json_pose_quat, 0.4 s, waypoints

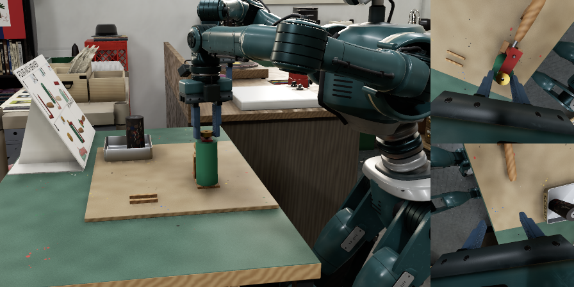R 402 -169 192, 0 0 -100, 100 0 0, 72. L 453 72 136, 0 1 -100, -97 -25 0, 36. Base. Camera 606 1238 427, -14 -96 -26, -99 15 -1
{"right": {"position": [0.402, -0.169, 0.192], "rotation": [0.002, -0.708, -0.707, 0.001], "gripper": 0.072}, "left": {"position": [0.453, 0.072, 0.136], "rotation": [0.002, -0.791, 0.611, 0.002], "gripper": 0.036}, "base": [0.000, 0.000, 0.000]}

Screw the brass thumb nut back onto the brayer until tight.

{"right": {"rotation": [0.001, -0.708, -0.707, 0.000]}, "left": {"rotation": [0.005, -0.975, 0.222, 0.000]}}
